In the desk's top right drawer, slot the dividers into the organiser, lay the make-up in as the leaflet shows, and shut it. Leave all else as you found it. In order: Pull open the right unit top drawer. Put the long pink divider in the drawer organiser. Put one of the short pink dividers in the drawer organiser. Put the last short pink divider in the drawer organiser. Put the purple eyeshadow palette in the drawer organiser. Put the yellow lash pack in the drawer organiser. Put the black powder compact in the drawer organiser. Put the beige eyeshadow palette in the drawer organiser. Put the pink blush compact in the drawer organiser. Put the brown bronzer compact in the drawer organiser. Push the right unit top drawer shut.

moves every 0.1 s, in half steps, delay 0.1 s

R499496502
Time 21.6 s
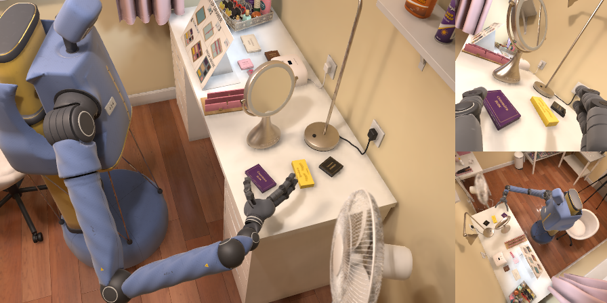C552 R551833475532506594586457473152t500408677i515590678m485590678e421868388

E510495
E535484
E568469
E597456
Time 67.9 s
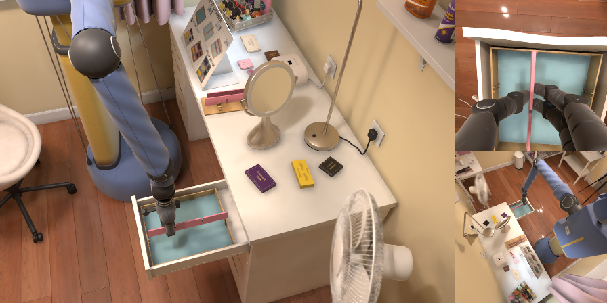C552 R460868446500600500470500595000t500489676i515510678m485510678e429675459

hold
hold
R494510501505500495500
R490522502511500490500
R488526500513500490500
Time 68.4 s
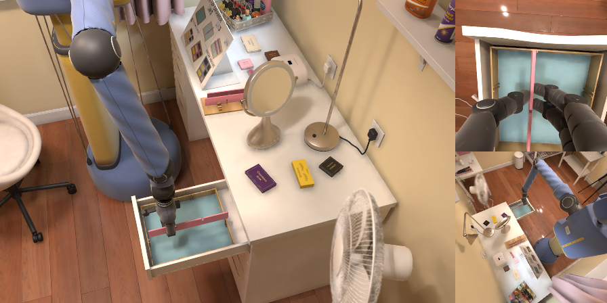C552 R460869446501600501470499595000t500489676i515510678m485510678e429676459

R488524502511500490500
R492518501507500493500
R496514501
R498512502
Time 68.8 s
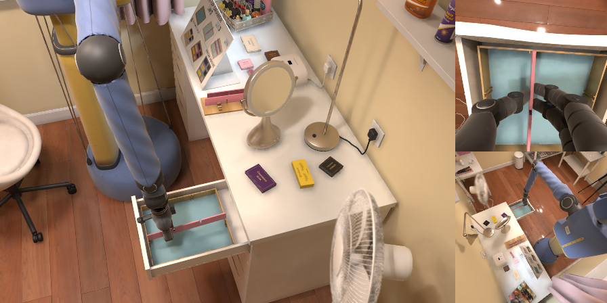C552 R458875446507599509470494595000t500489676i515510678m485510678e431681460

R496510503
R496506499
R496502499
R496500501
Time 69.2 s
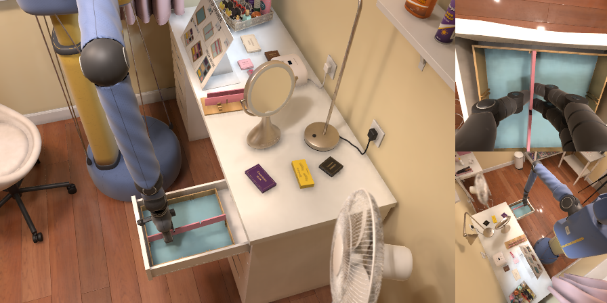C552 R458878446507599509470493595000t500489676i515510678m485510678e433684461

R494498501
R496500501499500504500
R498500500497500507500
R501502504497500505500
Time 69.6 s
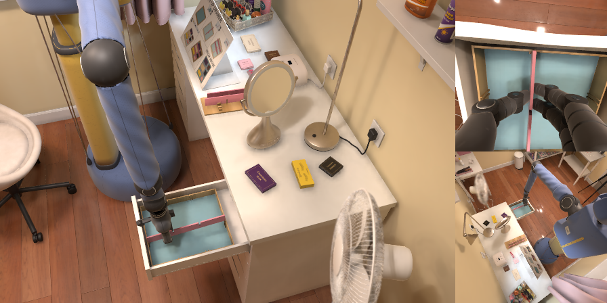C552 R457879446506599509470493595000t500489676i515510678m485510678e433684461

R501500504498500502500
R500500502
R500500500500502502500m500482492
R500506500498502502500
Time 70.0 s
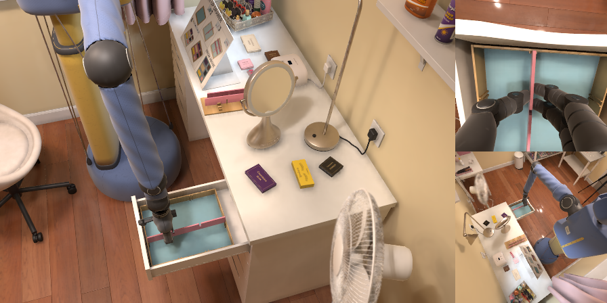C552 R458880446503600508470494595000t500489676i515510678m485510678e434685461

R500512502498500502500
R500518502
R500520502
R500518502
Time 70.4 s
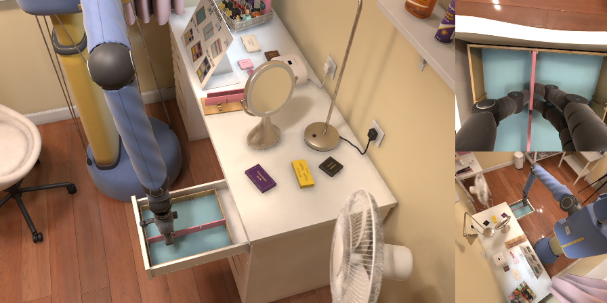C552 R458883446501600507471493595000t500489676i515510678m485510678e437689463

R500514502
hold
R498500502
hold
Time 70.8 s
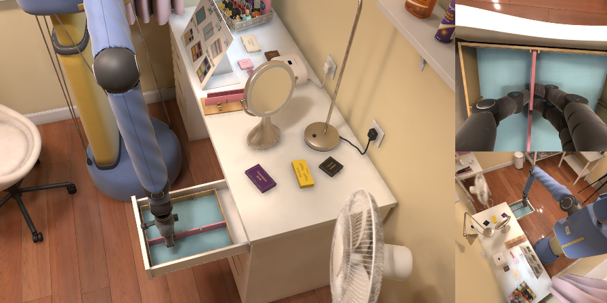C552 R458886446501600507471494595000t500489676i515510678m485510678e438692464

hold
Rt500515493i500488495m500486494
Rt500505498i500496498m500495498
Rt500499500i500501500m500501500
Rt500498500i500502500m500502500
Rt500497500i500503500m500503500
Rt500496500i500504500m500504500
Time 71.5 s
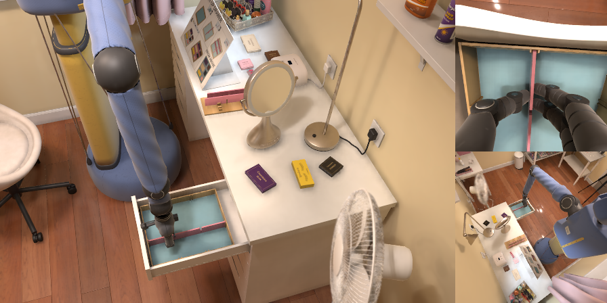C552 R458887446502600507471494595002t500487676i515512678m485512678e438692464

Rt500493500i500506500m500506500
R498496502t500495500
hold
hold
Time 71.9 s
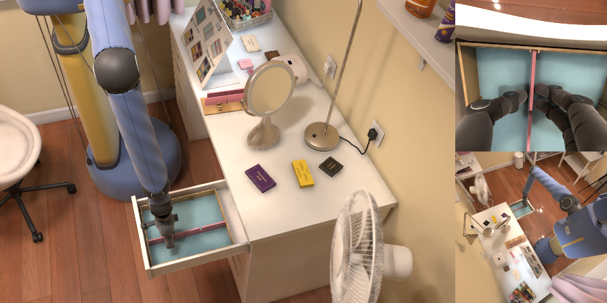C552 R458887446502600507471494595014t500481676i515517678m485517678e438692464

hold
hold
R498470500i500499500m500498500
R498442502498496500500t500504499i500497499m500496499
R502422512495482497500t500501500i500499500m500498500
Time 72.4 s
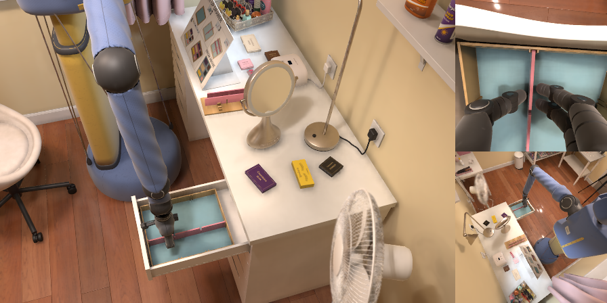C552 R458885447502600507471494595016t500480676i515518678m485518678e437690463

R509418529493466495500t500505499i500496499m500496499
R516424550485456492500t500499501i500501501m500502500
R528440573478454487500
R537456589472454488500
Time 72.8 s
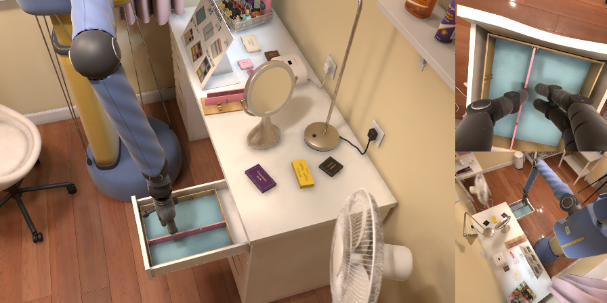C552 R460868452505600500450502587009t500483675i515516677m485515677e428675458

R540464599470454489500
R545468604470454489500
R543470603472456492500
R543470605475454494500
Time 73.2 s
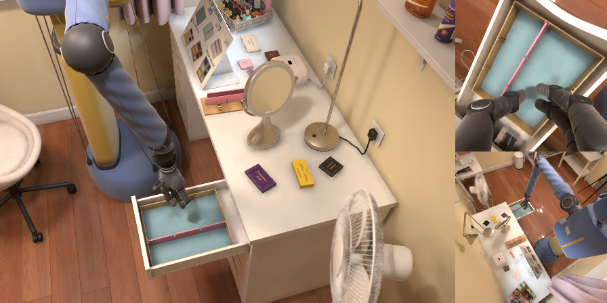C552 R469860472517597482425524562014t500481676i515518678m485518678e426672458

R542468601475454496500
R543468603478452500500
R544470600480452503500
R545470602482452503500e541528514
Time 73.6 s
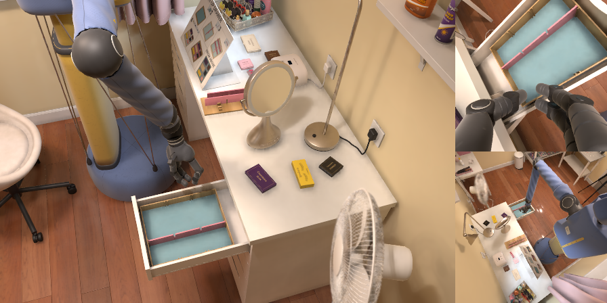C552 R479853493527592473410534527014t500481676i515518678m485518678e431676459

R542468599485452505500e541522514
R544466598486452504500
R540468599487450506500
R541468601487450506500
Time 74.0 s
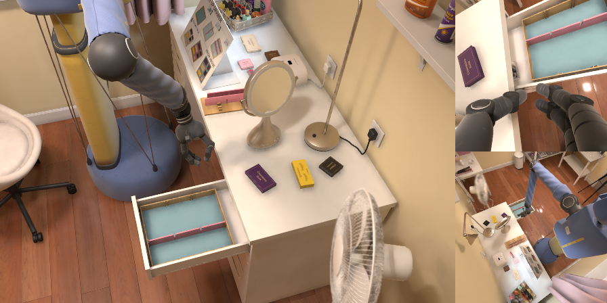C552 R489846515534590473406532488014t500481676i515518678m485518678e439681462

R542468599487452506500
R542470601489452508500
R540470599491452509500e554516524
R540470601492452511500
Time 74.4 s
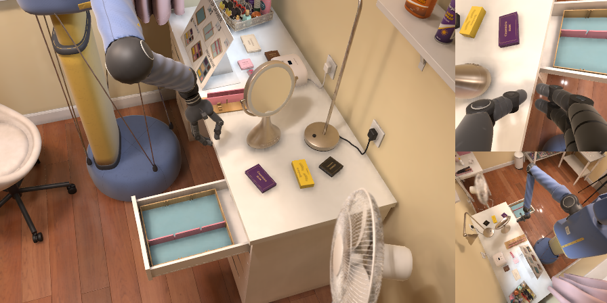C552 R499839536539590478416524451014t500481676i515518678m485518678e448687466

R542470601490452514500
R540470601492454515500
R540472601493456517500
R541472603493454521500e598510557
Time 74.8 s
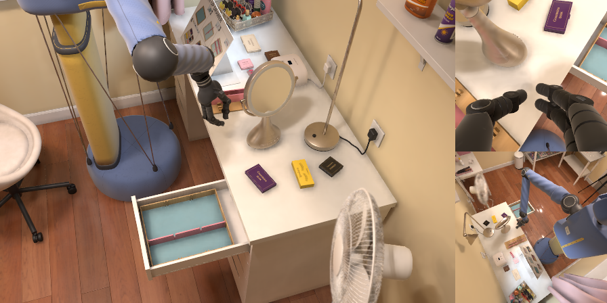C552 R508833558537592486438513423014t500481676i515518678m485518678e464691474

R543472603496456523500e602502567
R545472602496458525500
R543474603499458529500
R542478601499456531500
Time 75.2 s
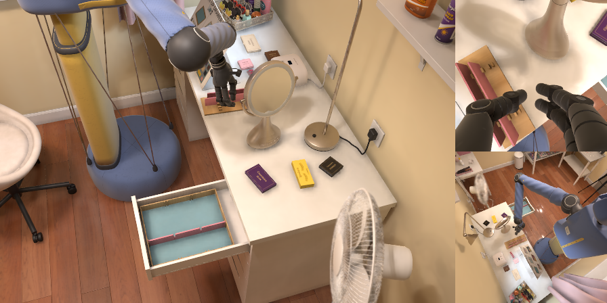C552 R517828580526596494466503406014t500481676i515518678m485518678e486693488

R542486599501454530500
R538504587500454526500
R530520570502454522500e560506569
R517530542500462514500
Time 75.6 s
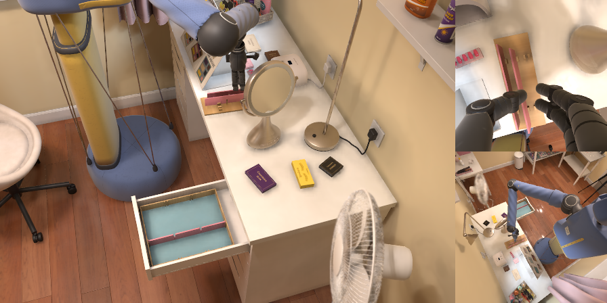C552 R526826601507600499501499400014t500481676i515518678m485518678e504693506

R505532519501472506500
R499520506502486502500
hold
hold
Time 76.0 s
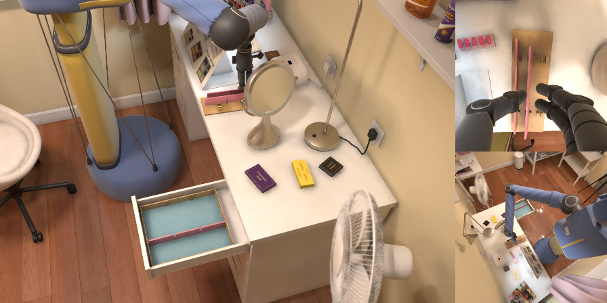C552 R528833607500600500523500403014t500481676i515518678m485518678e509695513

hold
R499518504
R497540509
R497550509
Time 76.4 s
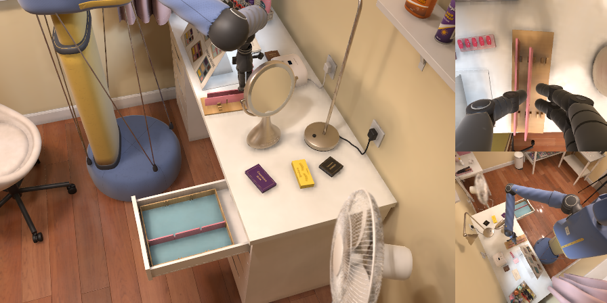C552 R528834607500600500522500403014t500481676i515518678m485518678e509696513

R499550508
R497540505
R496530501
R496524501
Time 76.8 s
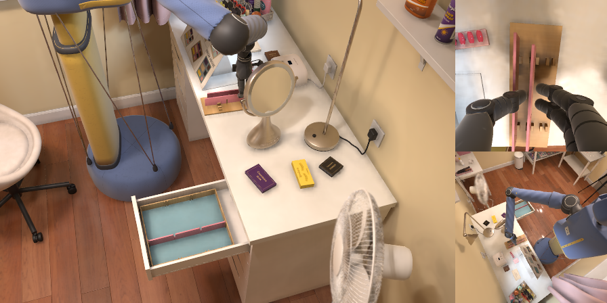C552 R528845608499600500522500403014t500481676i515518678m485518678e510703517

R498522500
R498512502
hold
Rt500497501
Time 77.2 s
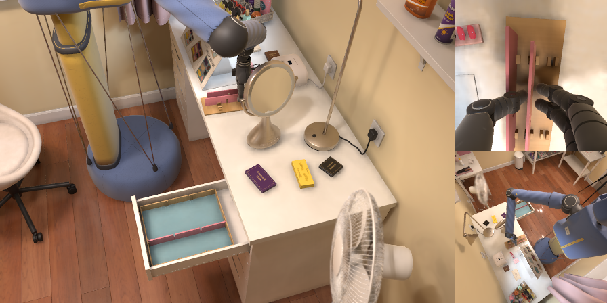C552 R528850608500600501522501402012t500483676i515518678m485518678e509705517

hold
Rt500502501i500495500m500497500
R497500507t500503501m500496500
Rt500503501i500494500
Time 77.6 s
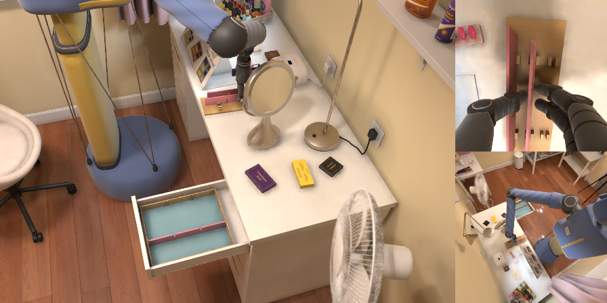C552 R528850608500600501522501402009t500484676i515516678m485517678e509706517

R497500507t500504501i500494500m500496501
Rt500499500i500499499m500496500
R496498503i500500499m500495500
Rt500507497i500492497m500494498
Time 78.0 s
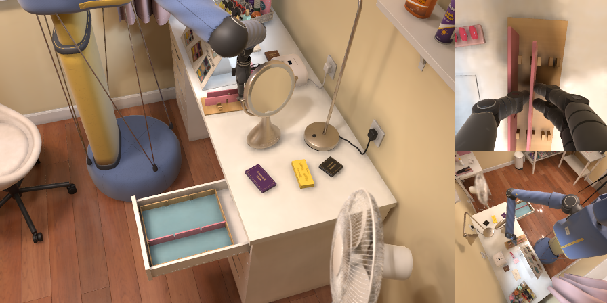C552 R528850609500600501522501402003t500487677i515513679m485513679e509706518

Rt500517493i500486495m500490495
Rt500523489i500482492m500485492
Ri500482492
Rm500484493
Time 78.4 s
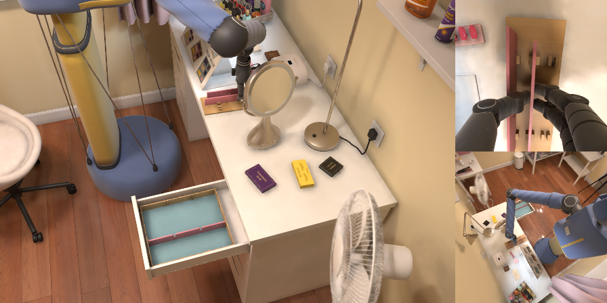C552 R528850609500600500522500402000t500490676i515512678m485512678e509706518

Rt500519490
hold
hold
R496496503
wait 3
R498474502
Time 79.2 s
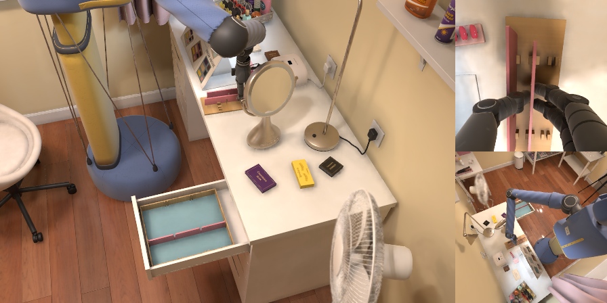C552 R528850609500600500522500402000t500490676i515512678m485512678e509706518

R498450502
R498436502e504464489
R498434500498504500500
R495442497498522498500
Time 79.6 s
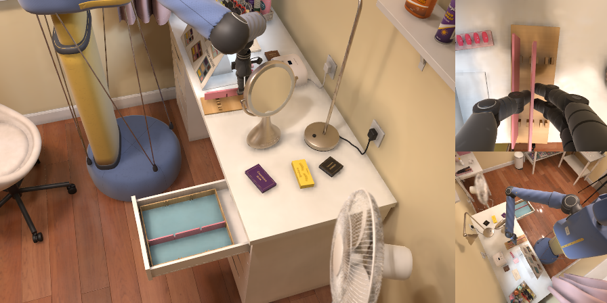C552 R528840609500600501522500402000t500490675i515511678m485512678e510701516

R492450489499540496500
R486456478499550494500
R481460469499554492500
R473466460500554488500
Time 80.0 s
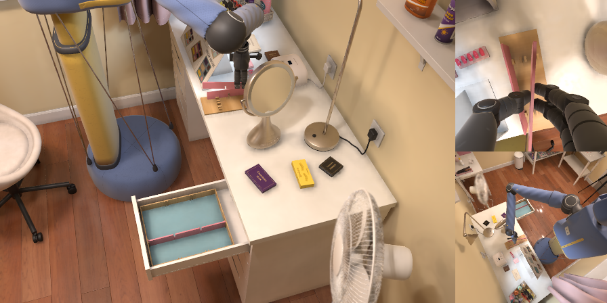C552 R526829605504600499491500400000t500490675i515511678m485512678e507696511

R470468452502554486500
R467474447501552484500e450486441
R464478441501552482500e446486442
R464482437503552481500e435490437
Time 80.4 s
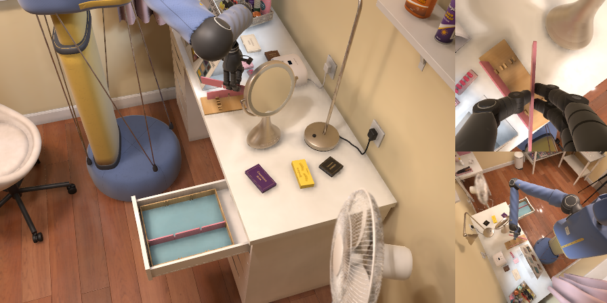C552 R520824594515599497453505412000t500490675i515511678m485512678e498694499

R463484435505552481500e429488434
R461488431505552483500t500518491i500481491m500484492
R459488432507552483500
R459490434509550482500
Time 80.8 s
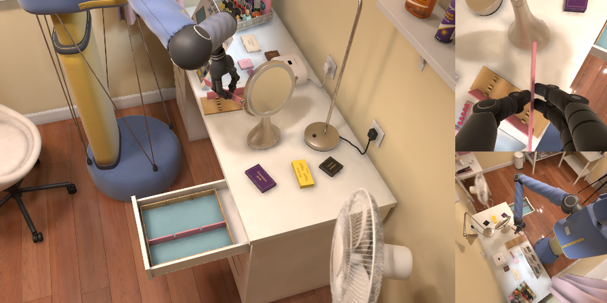C552 R512821579526596493424516437000t500490675i515511678m485512678e484692486

R461494431509552482500
R463496433510552484500
R464496437510552486500
R466498437512552486500
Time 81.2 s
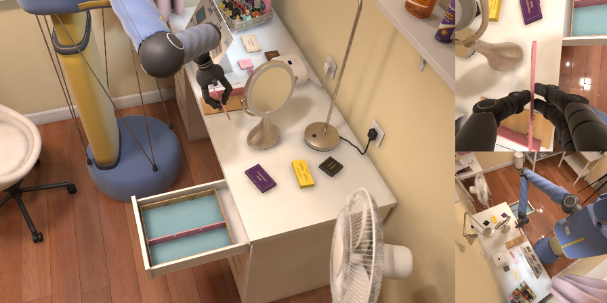C552 R505820563534593488408530473000t500490675i515511678m485512678e466689474

R466500437512550486500
R466502437512552488500
R468504438514552488500
R470506436514552488500
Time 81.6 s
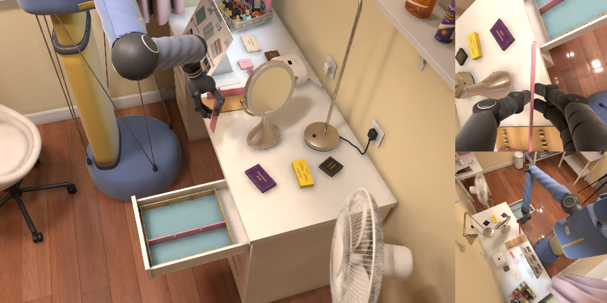C552 R498821549537591483409539513000t500490675i515511678m485512678e451684466

R469508436515552490500
R472510440515552490500
R474512437513552490500
R475514435513552490500
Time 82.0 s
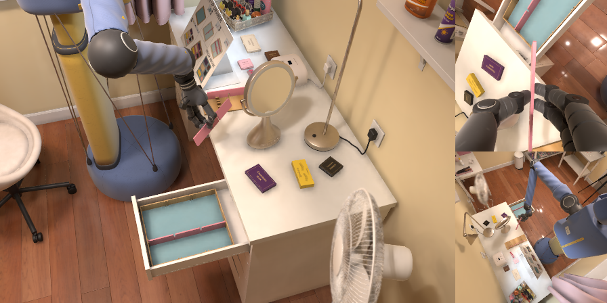C552 R492824534536591478426542552000t500490675i515511678m485512678e439678461

R478516437515552490500
R478518437515552492500
R482520438515550494500
R484522436517552493500
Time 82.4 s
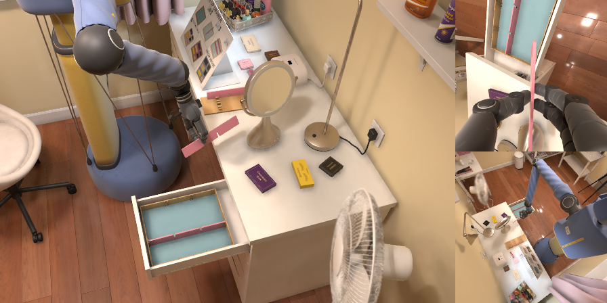C552 R487828520532591474455539580000t500490675i515511678m485512678e431673459

R484524436517552493500
R486526437517552495500
R488530437518552497500
R490532437518550499500
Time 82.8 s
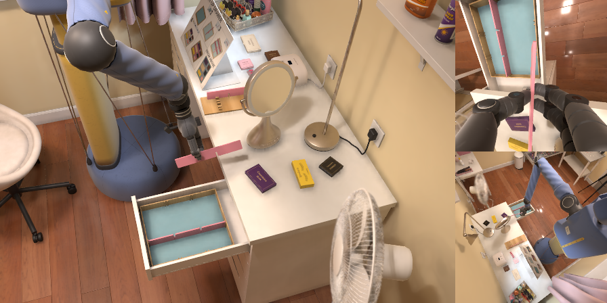C552 R485835505526593475492528596000t500490675i515511678m485512678e427670458

R490532439520550499500
R492532440520552501500
R494536440521552503500
R499538443521550505500
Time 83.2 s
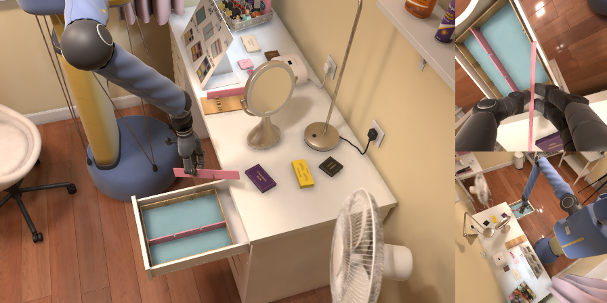C552 R483843492517597481530513594000t500490675i515511678m485512678e426669458

R500538447519550505500
R498540450517552505500
R499542454517552505500
R499544458515552506500
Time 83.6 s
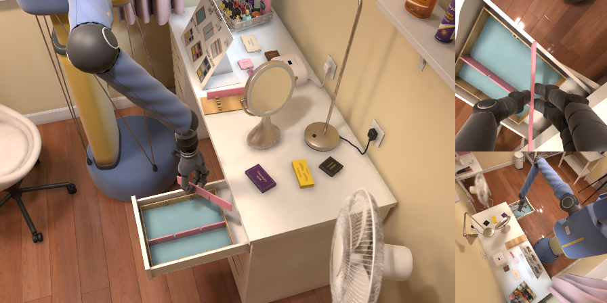C552 R483853480507599491564502577000t500490675i515511678m485512678e428671458

R500544464513552506500e540534512
R500546472509552505500
R502548477507556503500
R498536488505542503500
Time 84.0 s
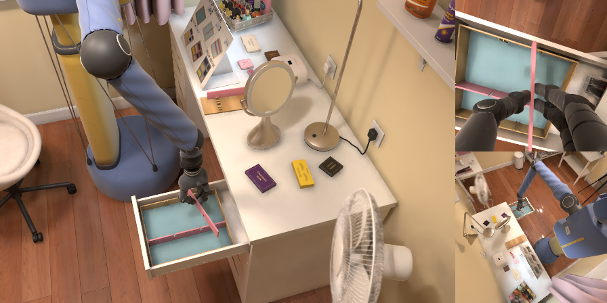C552 R483864473501600499588500547000t500490675i515511678m485512678e434677460

R497522496502528502500
R498510498500514500500
hold
Rt500517492i500480491
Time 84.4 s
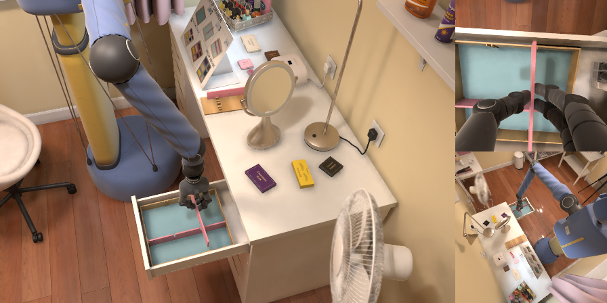C552 R483869472500600501595500530000t500490675i515511678m485512678e438682462

R498496502
R498498502498500498500
R499506504495500493500
R497514507494502487500
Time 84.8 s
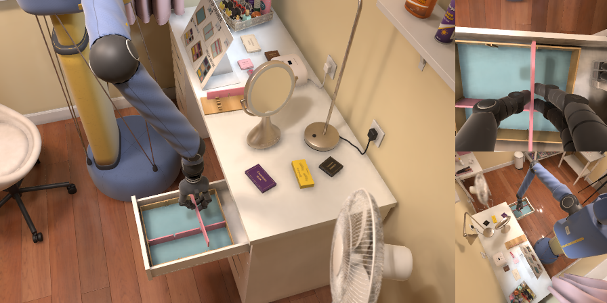C552 R483869472501600499595500530000t500490676i515511678m485512678e438682462

R495516507494502487500
R497514507494502487500
R497514505
R498514502497500496500
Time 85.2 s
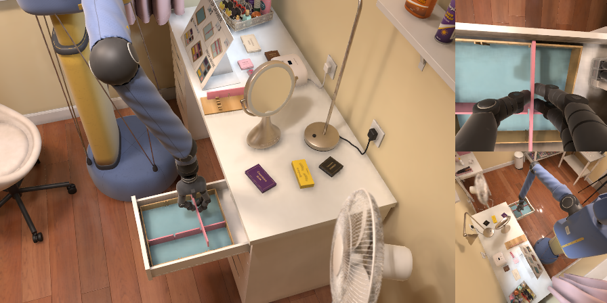C552 R483874473509599495596492529000t500490676i515511678m485512678e438684462

R498512502
R496512503
R496506503
R497502505
